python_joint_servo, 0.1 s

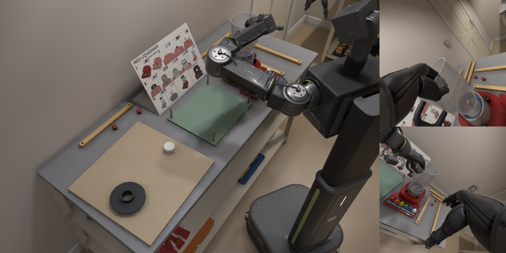R joints 145 52 -109 114 106 -72 42, 449 -154 1285, 0 0 -100, 94 35 0, 81, tips 13 -10 103, 18 88 105, 3 90 105, -11 90 102, -24 88 86. L joints 101 40 -88 114 49 -70 70, 571 69 1171, 33 -7 -94, -92 20 -34, 0, tips 15 -38 102, 17 -49 104, 4 -46 105, -10 -45 101, -22 -49 91. Torso joints 764. Base. Camera -588 881 2051, 62 -25 -74, -39 -92 -1
right.servo_j([2.534, 0.904, -1.903, 1.990, 1.853, -1.253, 0.727])
right.gripper.move(0.081)
right.move_thumb(0.013, -0.010, 0.103)
right.move_index(0.018, 0.088, 0.105)
right.move_middle(0.003, 0.090, 0.105)
right.move_ring(-0.011, 0.090, 0.102)
right.move_little(-0.024, 0.088, 0.086)
left.servo_j([1.769, 0.701, -1.536, 1.991, 0.863, -1.218, 1.217])
left.gripper.move(0.000)
left.move_thumb(0.015, -0.038, 0.102)
left.move_index(0.017, -0.049, 0.104)
left.move_middle(0.004, -0.046, 0.105)
left.move_ring(-0.010, -0.045, 0.101)
left.move_little(-0.022, -0.049, 0.091)
torso.move(0.764)
base.move(0.000, 0.000, 0.000)

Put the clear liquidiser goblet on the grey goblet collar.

right.servo_j([2.534, 0.906, -1.903, 1.991, 1.853, -1.253, 0.727])
right.move_index(0.018, 0.089, 0.105)
left.servo_j([1.773, 0.675, -1.549, 1.991, 0.843, -1.244, 1.218])
left.move_thumb(0.012, -0.070, 0.079)
left.move_index(0.016, -0.027, 0.093)
left.move_middle(0.004, -0.032, 0.097)
left.move_ring(-0.010, -0.043, 0.100)
left.move_little(-0.021, -0.048, 0.091)
